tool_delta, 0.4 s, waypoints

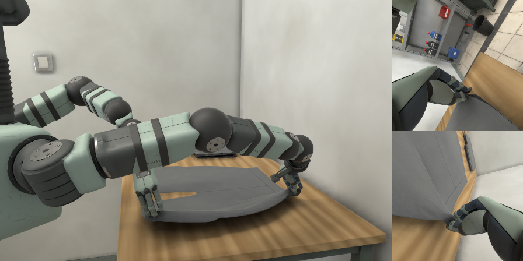R 289 369 903, 34 93 15, -19 -8 98, 0, tips 15 31 106, 17 46 106, 5 42 107, -10 38 102. L -111 340 702, 25 97 5, -19 0 98, 0, tips 10 -30 106, 19 -41 105, 5 -43 108, -10 -38 103. Base. Camera 419, 0 20 98, 100 1 0

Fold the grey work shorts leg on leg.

R498503492501499499499t500520492i499491497m499491495r500500500 L495509481500499501500t504479493i497509496m498510495r500499500 B500500500
